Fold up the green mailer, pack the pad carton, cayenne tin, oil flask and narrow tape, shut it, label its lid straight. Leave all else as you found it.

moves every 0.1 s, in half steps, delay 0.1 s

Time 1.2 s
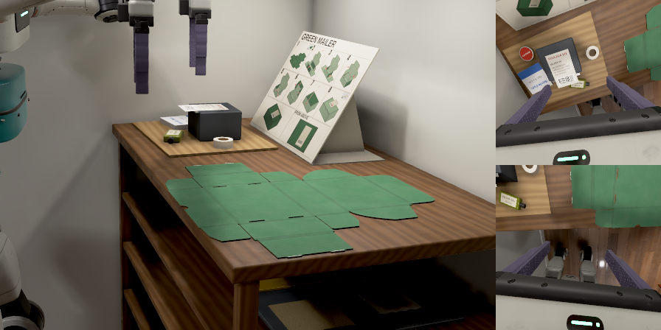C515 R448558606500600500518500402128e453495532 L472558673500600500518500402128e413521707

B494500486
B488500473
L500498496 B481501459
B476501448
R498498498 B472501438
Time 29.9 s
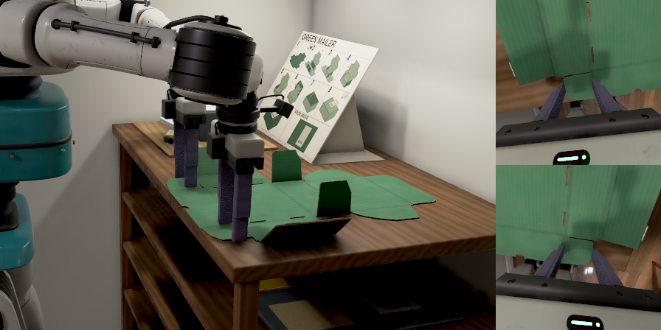C515 R497601522498600505535505406062e491521445 L473601588502600495535495407062e434522655

R494470519e505484506 L506468481
R492470523e507484511 L508468475
R491470527 L509470471
R487474533510500503500 L511474467490502497500
R487482535517500506489 L512480463483502494490
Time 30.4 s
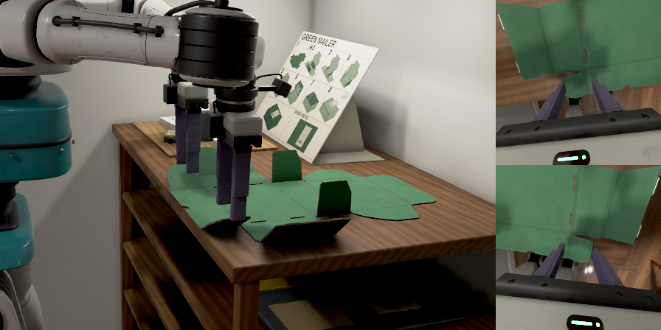C515 R496592525498600505534505406063e493517447 L474592584502600495535495406062e437518653

R484488544525498510500 L516488456475500490500
R481496552533498513476 L519494448467500487477e478520518
R480504558538498514500 L521504444463502488500e474524523
R479520556536498515467 L521522444463502490483e476540518
R483540548530500515500 L516540456469500493500
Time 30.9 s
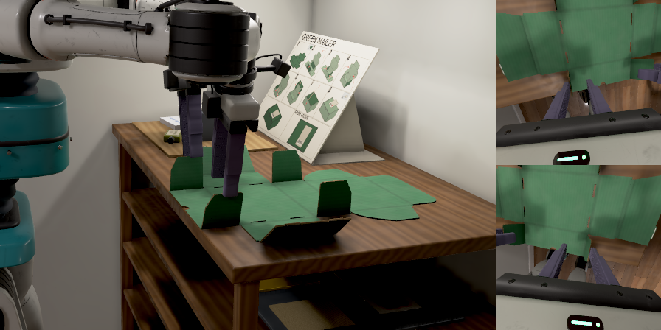C515 R492586536491596526534527410031e490519443 L478586573511596474533472410029e433520656

R486548538525500510500 L512548463477500492500
R487544535519500504500 L514542462485500493500
R489536529 L511534471
R492532521 L506532481
R497524512 L505526489
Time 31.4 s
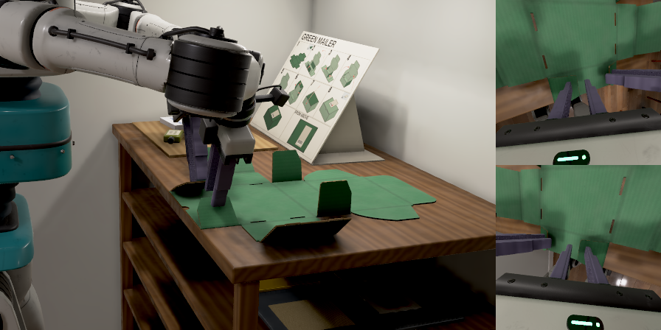C515 R488597545485591540532542415030e491527445 L481596564515591461532458415030e433530655

R498514504 L502514496
R500506500500500500500
R502488496 L498490504
R505470487500500500505 L495470511500500500504
R509458473496500498500 L490456525504500502500
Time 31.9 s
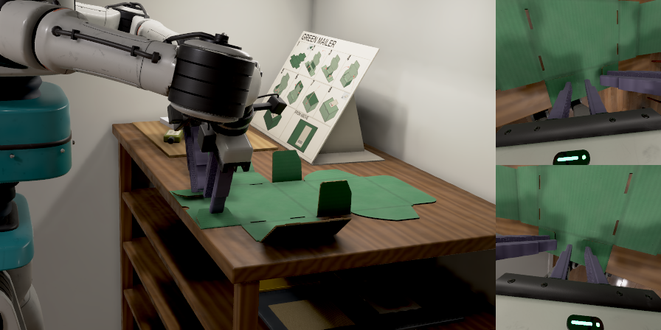C515 R488597545485591540532542415030e490526444 L482597564515591461532458415030e433529655

R512456463492500497517 L486456538508500503516
R516470458483500494500e500466496 L484470544517500506500
R516486458477500492508e507468509 L486486542523500508515
R513500465475500492500e512482519 L487500533523500510500
R516508474479500494500 L484508526519500508500
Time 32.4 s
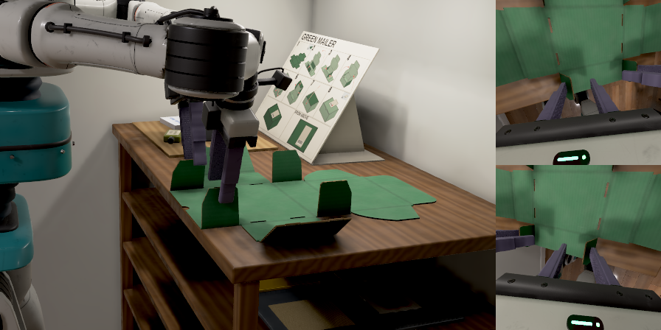C515 R492589535490596527533529410055e490519443 L478589574511596473533471410055e433521656

R538510496487500495500 L464510506513500505500
R562506522496500498488 L444506485504500502480
R567506548504500498500 L434510480
R559510566510502495465 L436520486502500502460
R541516588515504492500 L449530497502500502460e493506507
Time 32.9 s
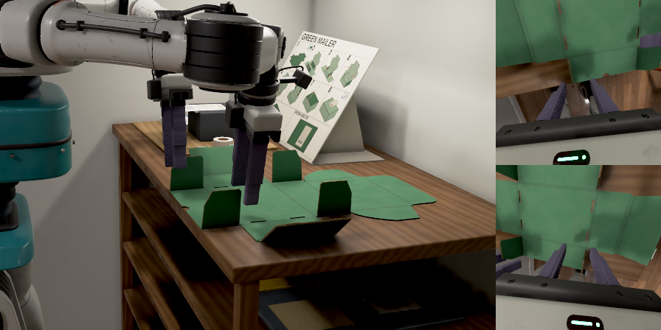C515 R505591540493597521534522409055e495520454 L465592573508598481534479408055e433521656

R526522600519504490460 L464534504502500502460
R515526595519504490464 L480522504502500502476
R510530581515504492500
R505538552512502495500 L500500500
R502544524
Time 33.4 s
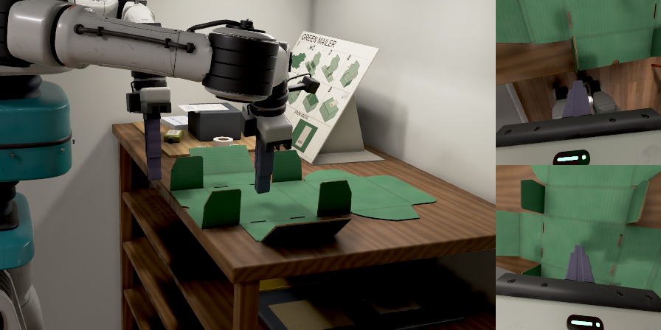C515 R511598563500594535533533411000e499527466 L459597574507598482535481408000e432522657

R501542508
R500538502
R500536500
L502504502498500500500
L504502502
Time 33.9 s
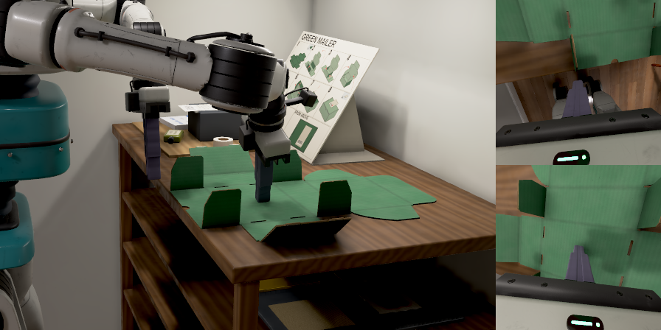C515 R511602565501593537533535412000e499529467 L458597573507598482534481408000e432523657

hold
L504500502
hold
L504502504
L507502505
L506502503
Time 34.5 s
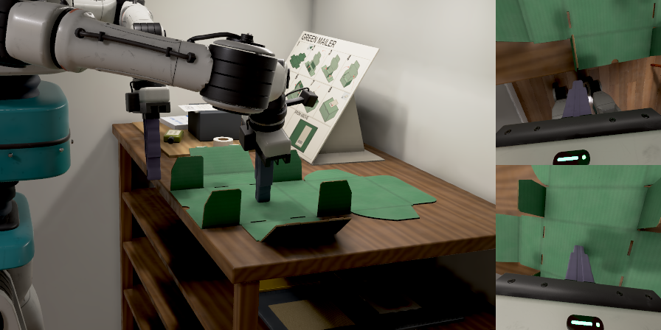C515 R511602565501593537533535412000e499529467 L459597574507598482534481408000e431523657

hold
hold
L504502502
L508502503
L519502506
L525502508
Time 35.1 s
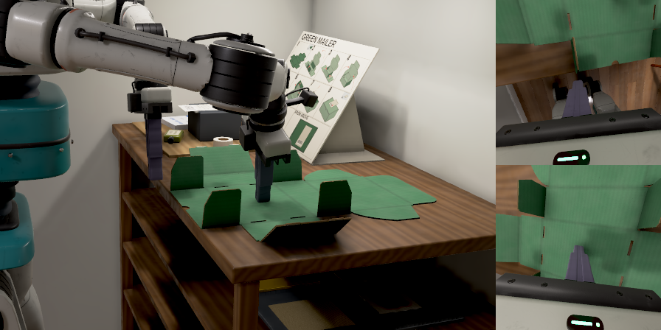C515 R511602565501593537533535412000e499529467 L460597574507598482534481408000e431523657

L525502510
L521500508500502500500
L519494508
L517486506
L523480510
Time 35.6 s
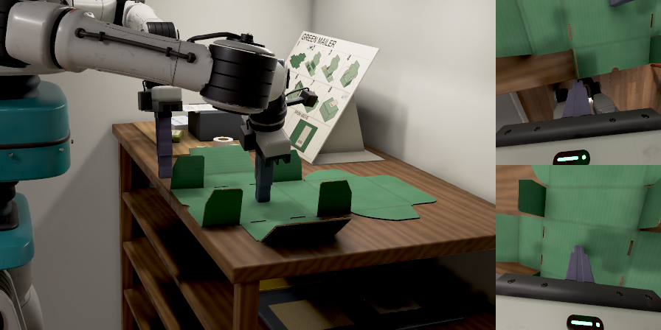C515 R511602565501593537533535412000e499529467 L464595576506598482533481408000e432522657

R498536500 L529474511
L534472515
L540472516
L548474519
L557480523
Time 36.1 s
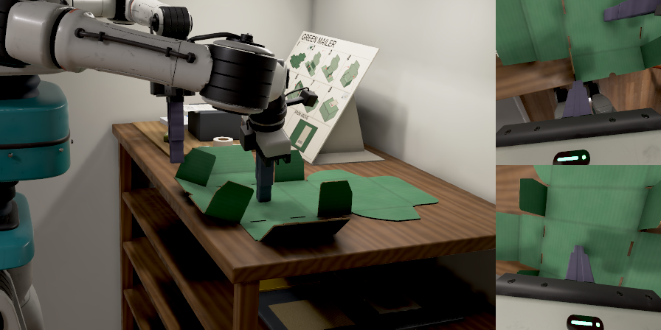C515 R511602565502593538533535412000e499529467 L471587578506598481533480408000e432518657

L563490524
L563500526
L557514526
L549524523
L532530517
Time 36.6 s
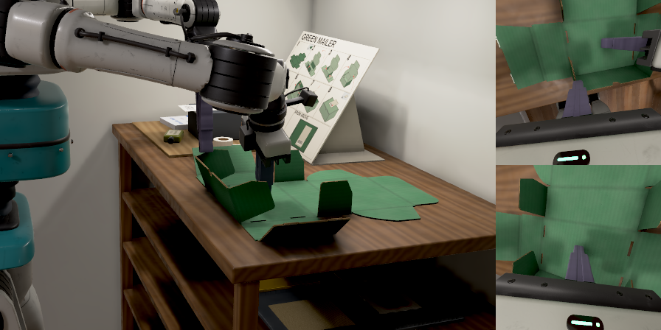C515 R511602565502593538533535412000e499529467 L485585583507598481533480408000e435518655

L517520510
L507492507
L513472511
L536466515502498498500
L556480521502498496500
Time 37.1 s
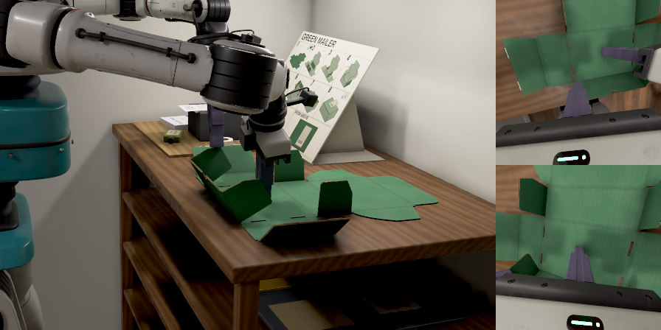C515 R511602565502593538533535412000e499529467 L490581585508598482534481408000e436516654

L579494528501500494500e520488480
Re500504504 L594504535503500494500
L602506538503498494500
L602506538503498492500
L602508540503498492500
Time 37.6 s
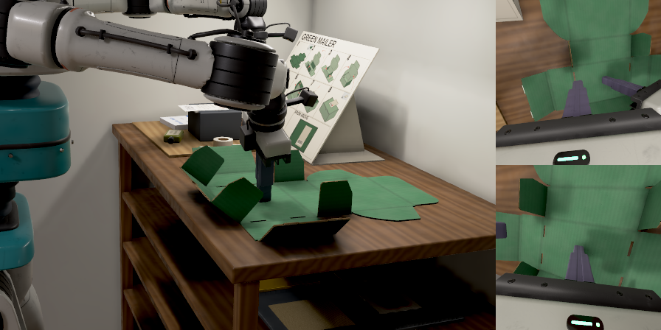C515 R511602565502593538533535412000e499528467 L514580594513598484534481408000e443515646

L602508538503498492500
L598510536503498492500
L583522530
L558546522501498494500
L533566513
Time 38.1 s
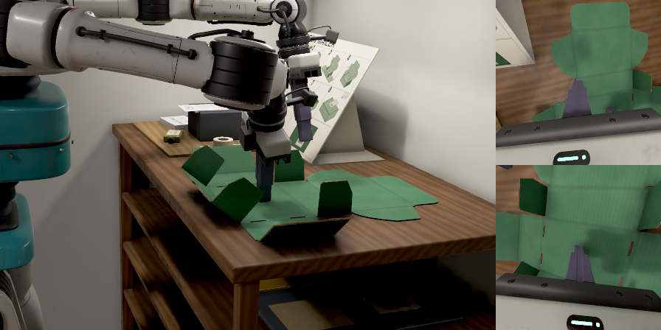C515 R511602565502593538533535412000e499528467 L536585602519597486534481408000e452518633

L515574507
L500564500
L489536495
L485510495
L485496495
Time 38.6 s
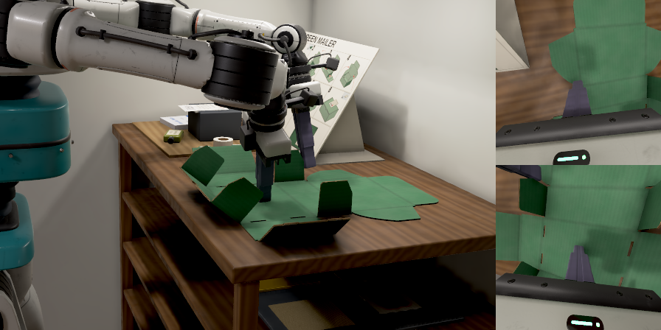C515 R511602565502593538533535412000e499528467 L536596602521597487534480408000e451524634

L483492494500500500500
L481486492502500500500
L475480488502500500500
L469476487500500500500
L460478484500500500500
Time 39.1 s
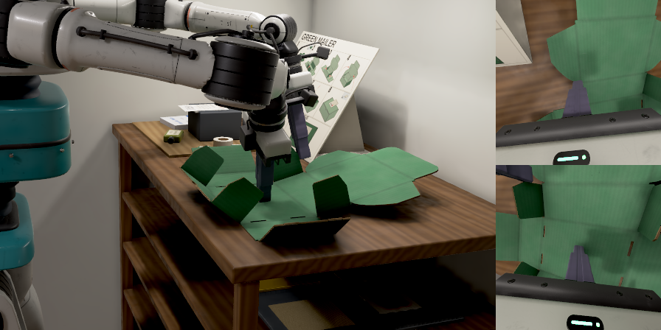C515 R511602565501593538533535412000e499528467 L532589601525596489534481408000e448520640

L452480483500500500500
L446488481500500500500
L442498478500500500500
L442508478502500500500
L444518481502500500500
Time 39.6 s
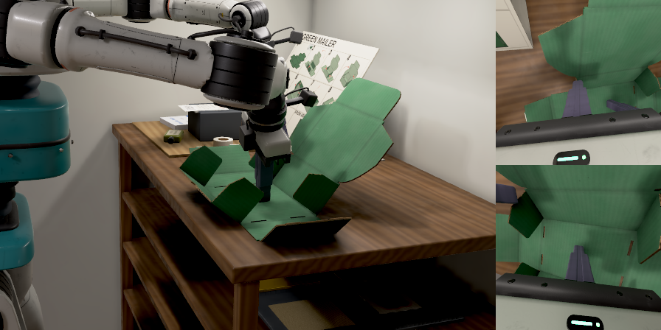C515 R511602565502593538533535412000e499528467 L519583596531595491534480408000e440516649

L454526484
L471534491500500504500
L486536497
L496534502500500504500
hold
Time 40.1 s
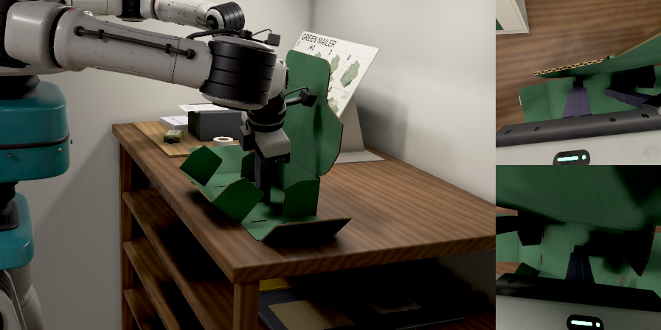C515 R511602565502593538533535412000e499528467 L512585593532594491533480408000e438517652

L505530508
hold
R498524496
R492492497
R487456493496508504511
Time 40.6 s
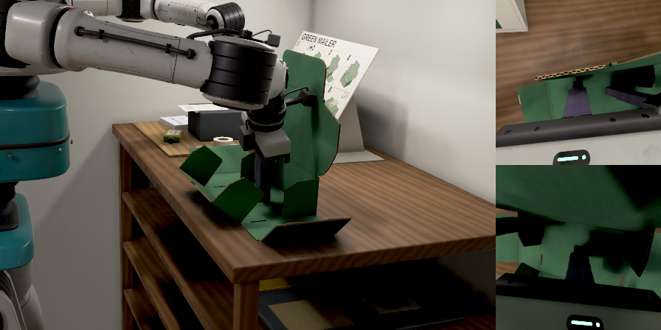C515 R511601565502593537533534412000e499527467 L512585593531594490533479408000e438517652

R486422483497524508500
R489416471495542515532
R492440459492560521500
R493460450490570525540
R495466446491574527526
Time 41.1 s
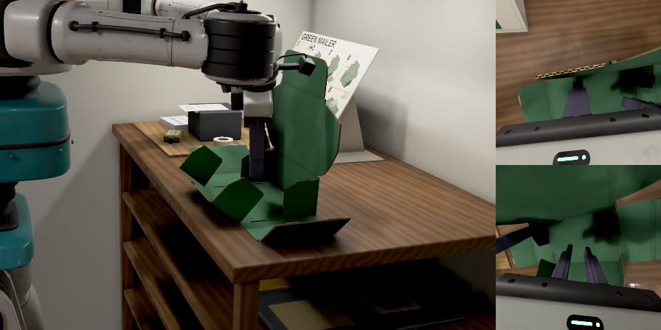C515 R507583556503595531488531406046e498518460 L512585593531594490533479408000e438517652

R493470446491576527528
R491474447491576527500e489478473
R488482445491576527521e487482469
R486494443491574527500e484490465
R485510447491570527514e484500465
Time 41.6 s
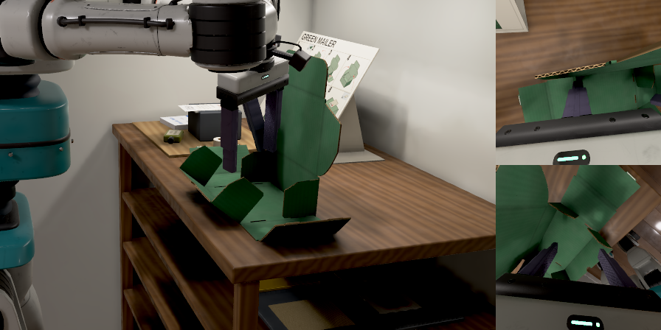C515 R503577540498597522423513437095e494514451 L512585593531595490533479408000e438517652

R485528455492560523500e485506469
R489546467494544517500
R496558484497522508500
R506554497498506502490
R515530505
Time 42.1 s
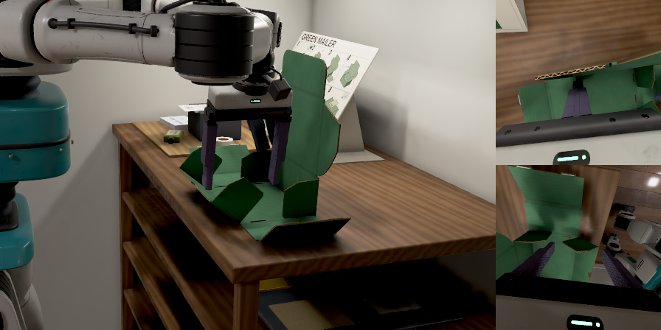C515 R500588533493598520406500467108e492518446 L512585593531595490533479408000e438517652

R523504510500498500474
R527490511
R531486511
R538488514
R540494516
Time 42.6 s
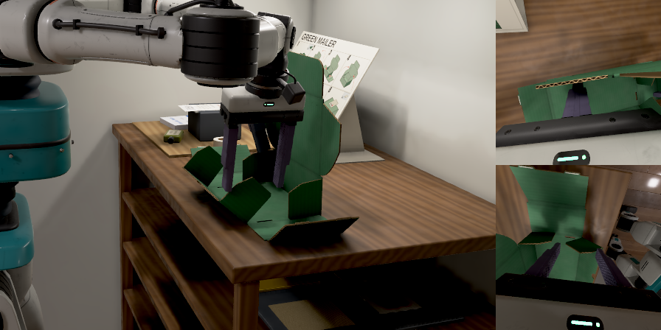C515 R507586535493598520406500466082e494517450 L512586593531594490533480408000e438517652

R542502516
R540508514
R531514511
R523518508
R513526505
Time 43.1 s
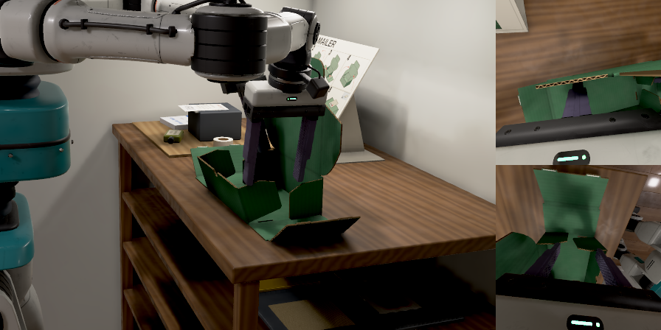C515 R515585539492598520406499466082e496517455 L512586593532594490533479408000e438517652

R506530503500500498494 L503516508
R500536502 L501492508
R498538502500500498488 L496474517500498502500
L485470528498498502500
R494534497 L468482543496496504500
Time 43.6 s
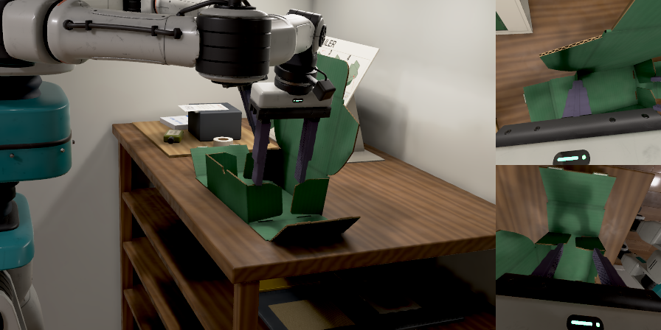C515 R517585540492598520406499466069e496518456 L510581596530595490534480408000e435515654

L456496563492494505500
L447504574489494507500
L442508580489494507500e417502551
Re500504498 L442508580491494507500
L443508578491494509500
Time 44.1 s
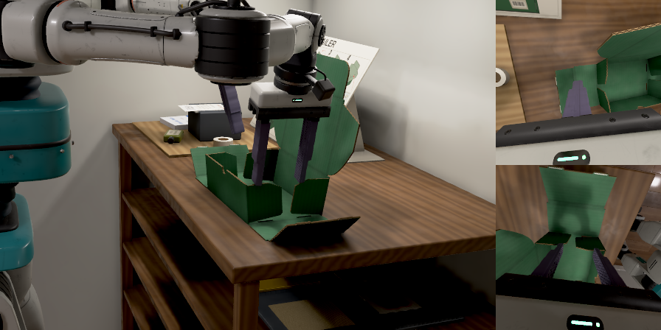C515 R516585540492598520406499465069e496518456 L495581616527595484541474413000e415516668

L449508571491494509500
L460506558493496507500
L472504539494498505500
L488504519498498502500
hold
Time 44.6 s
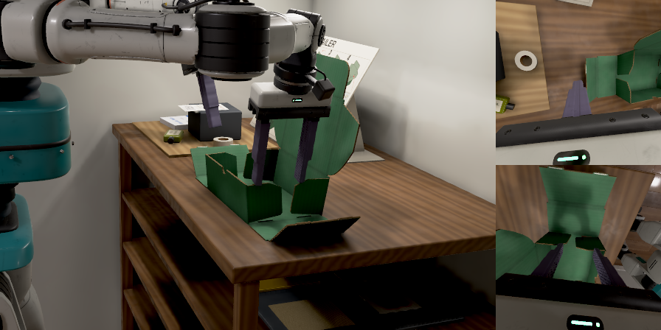C515 R516585540492598520406500465069e496517456 L485582629523595479545470416000e401517672

hold
hold
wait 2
L502500498
hold
L502502500
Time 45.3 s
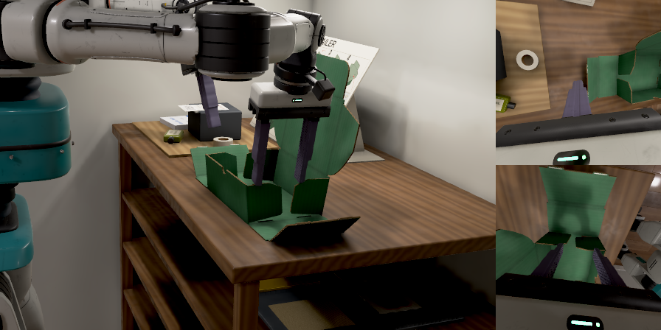C515 R516585540492598520406499465069e496517456 L485582629523595479545471416000e401517672

hold
hold
R491534495498502498497 L503526494496494496500
R489534493498502498491 L507550487491488493500
R487534493 L508562483491488493500
L510562477495492492500
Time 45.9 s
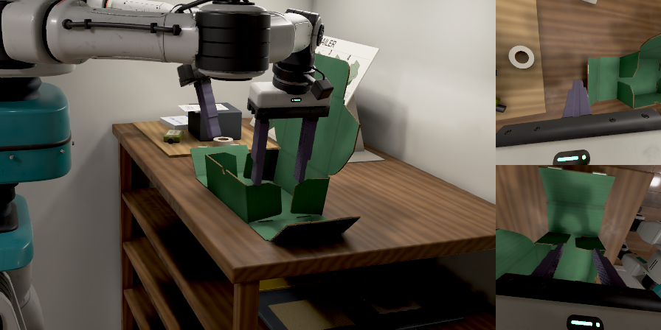C515 R516585540492598520406500466068e496517456 L486591627528593476549465420000e399521673

R491536493 L513548471499494492500
L515530466501496492500
L518514458501498494500
L522502454501498494500e533498491
L518486462503496492500
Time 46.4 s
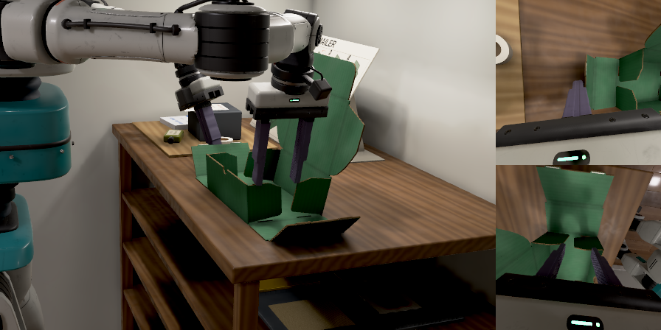C515 R516585540492598520406499466060e496517456 L490598616535591478550462422000e404524671

L512474477505496489530
L506462483505496487500
L508450483505494485540
L513444469502496484540
L519446450498498482531
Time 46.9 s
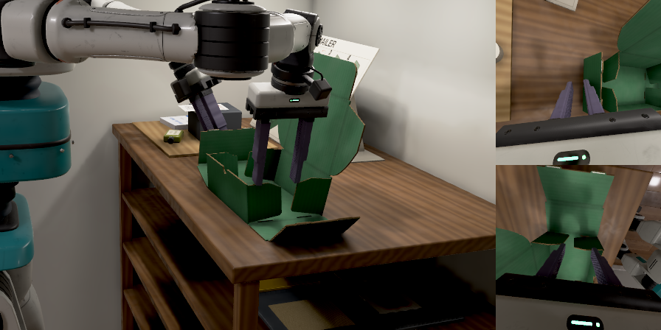C515 R515585540492598520406499466060e496517456 L492587610547586483548459423043e405521671

L525464431496494480500
L530484421496490478494
L530506423500490482500
L526520433505492485486
L519524450515498488500
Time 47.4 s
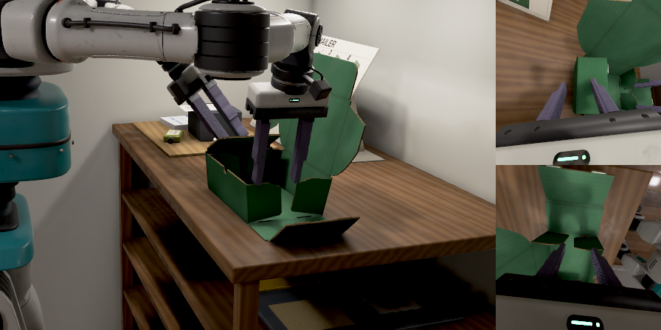C515 R515585540492598520406499466060e496517456 L499583591563576488545450426056e420527665

L513522467527504493478
L507526485536508500500
L502530500541510508488
L501534508543512512500e554482456
L499542510542512516490e550484455
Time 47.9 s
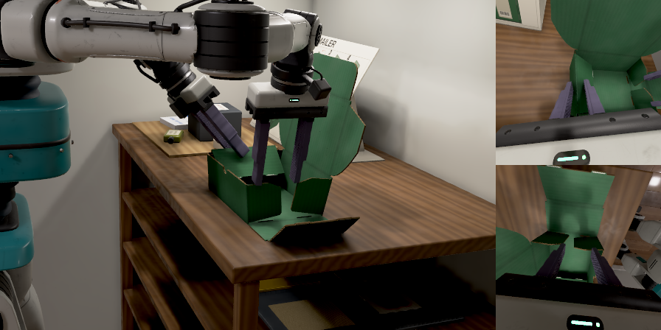C515 R515585540492598520406500466059e496517456 L501586587565576508539476411026e436526653

R495534494 L497554514538510518490
R495530494 L494564517532510521490
R491504495498498498500 L494572519522506520490
R488478497500490496489 L494578519512502519490
R509508505500500502500 L506506503500500502500
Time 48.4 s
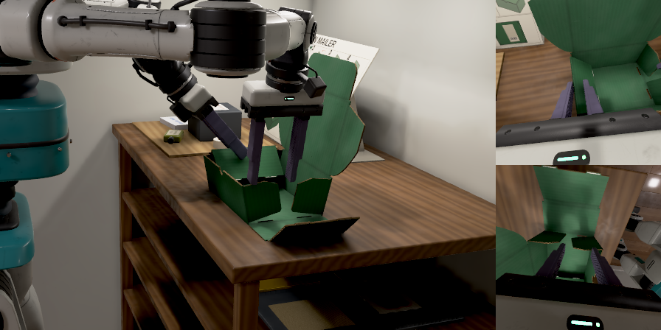C515 R512583539493598520407501464060e496516454 L501586586564574519534495406023e443523646

hold
R508514501
hold
hold
hold
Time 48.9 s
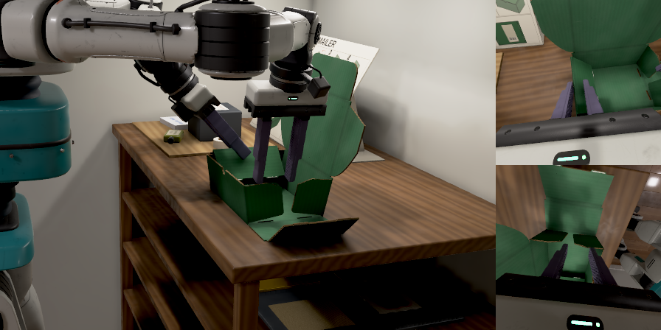C515 R515585540492598519406499466049e496517455 L502586586565574518534493406023e443522647

R506500497500500498540
R512494497500500496540
R524492498500500496540
R528496497500500498540
R524500498500500500540
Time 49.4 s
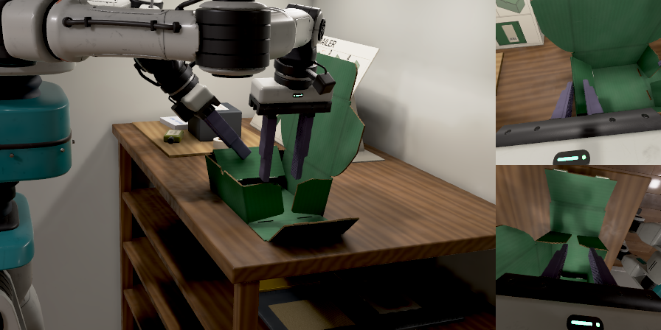C515 R519583539493598519406500466065e496516456 L502586586564574518534494406023e443522646

R516504498500500500527
R508510501
R502514502500500500494
R500516500
R500518500500500500480
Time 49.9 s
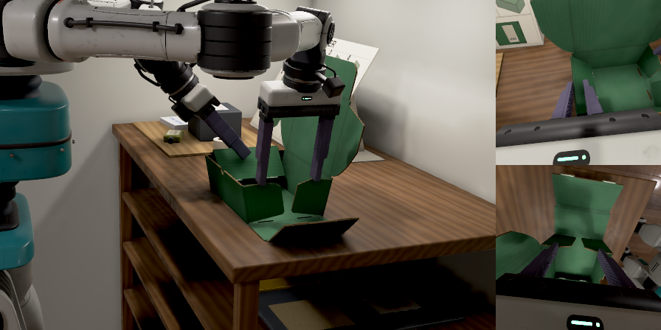C515 R521584539493598519406501466092e497517457 L502586586564574518534494406023e443522646

R500524500
R494530499498500504495
R494536497
R491542495
hold
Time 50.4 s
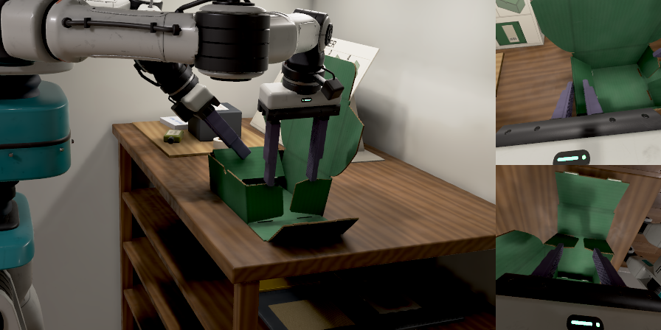C515 R522585540496597522406504466068e496517456 L502586586565574518534494406022e443522646

hold
hold
R491542491493500509490
R491542491493500509483 L502506502500500502518
R489542491
hold
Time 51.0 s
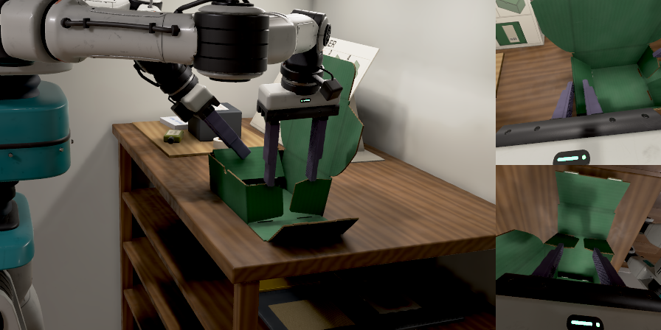C515 R522585540497597522406505466068e496517456 L502586587565574518534493406021e443522646

L506508501492496505500
R481542488 L508512501484492506500
L512514501486492503500
L514518501492496505500
L512522503499500506500
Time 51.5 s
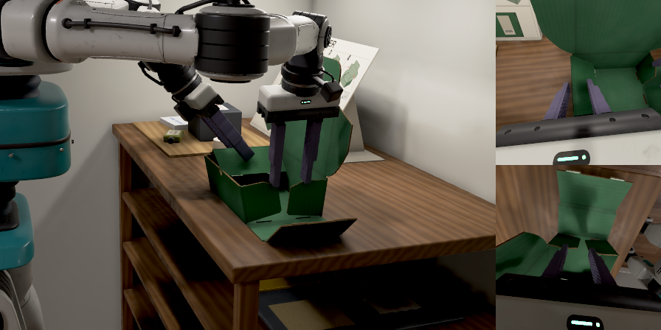C515 R522586540496597522406504466048e496518456 L503587586563577514538486409040e441524648

L511528505503502508496
L507530507507502507500
L503532510511502507489
L501538512515502507500
L500544516515504509490
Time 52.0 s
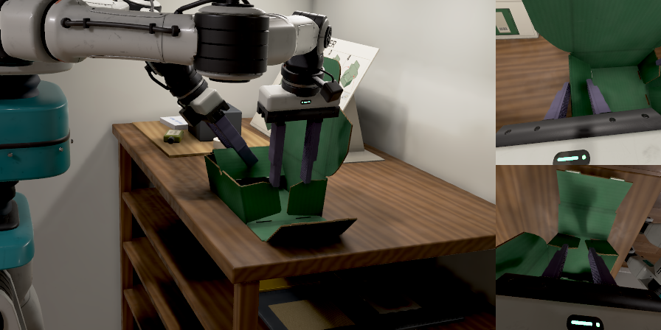C515 R522586540496597522406504466047e497518456 L504590585561578516537490407038e443524645

L498548518511504511490
L496550522511504511490
L494552525511502513500
L495552529
L495550529510500515500
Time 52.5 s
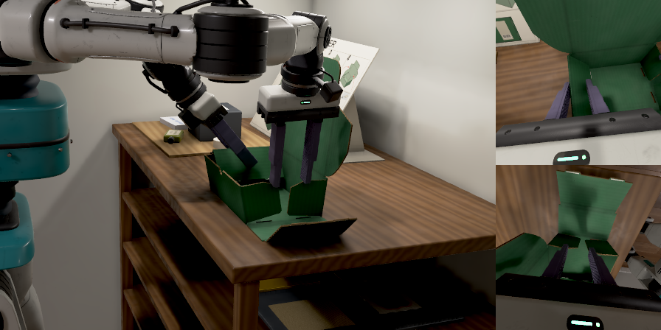C515 R522586540497597522406505467047e496518456 L504590586562576519534496406035e444524645

hold
hold
L495548527507496513490
hold
hold
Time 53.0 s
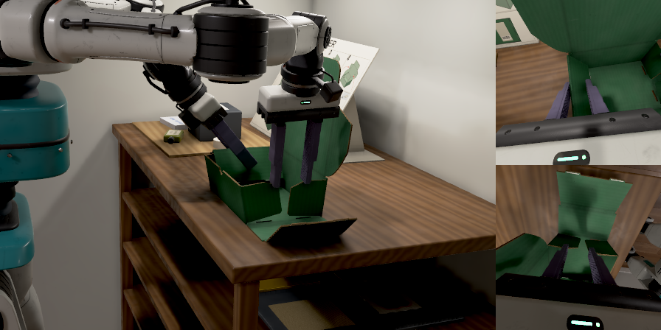C515 R522586540497597522406505467047e496518456 L504591586562576519533497406034e444524644

hold
L495546527
hold
hold
L495544527505496512490
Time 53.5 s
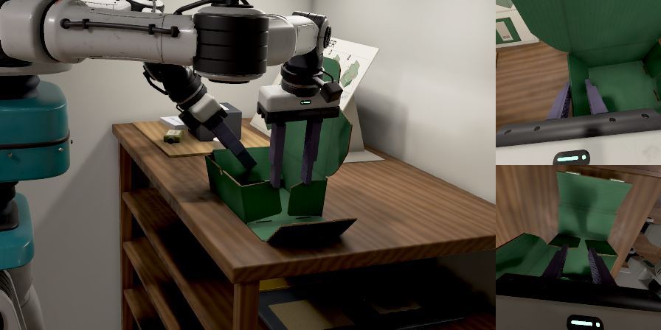C515 R522586540497597522406505466047e496518456 L504591586561577519533497406033e444524644

hold
hold
hold
hold
hold
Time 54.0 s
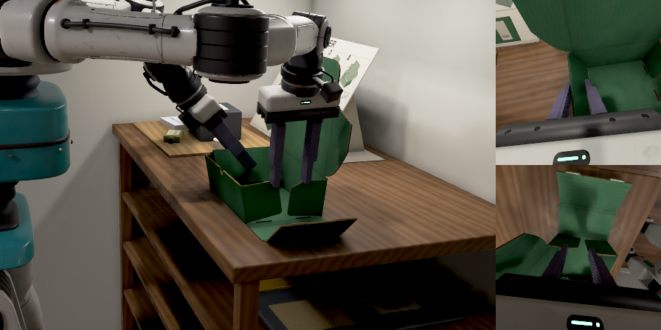C515 R522586540497597522406505466047e496518456 L504591586561577519533497406031e444524645

L494540525505498512490
hold
hold
hold
hold
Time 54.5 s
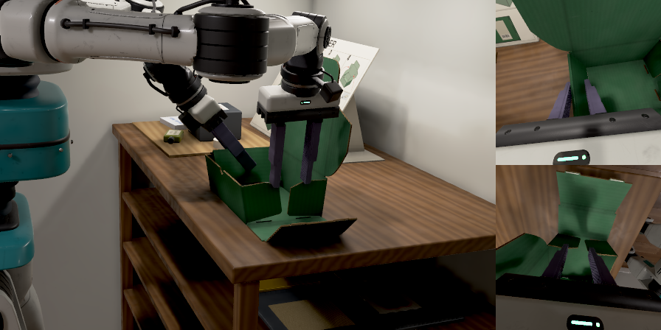C515 R522586540497597522406505466047e496518456 L504592586561577519532497405029e444524645

L496538522505496512500
L496536522505496512490
hold
hold
hold
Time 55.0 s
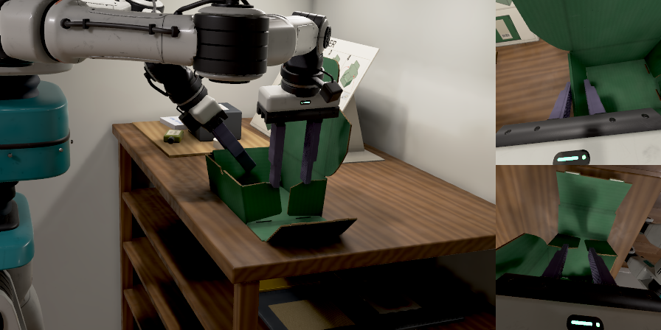C515 R522586540497597522406504466047e496518456 L504592587560577519533498406027e444524645

L496534520
L496534520505498510490
R489534493 L498530518505498508500
R491520493 L499516508500496504500
R493506491493500507540 L502504498496494502500
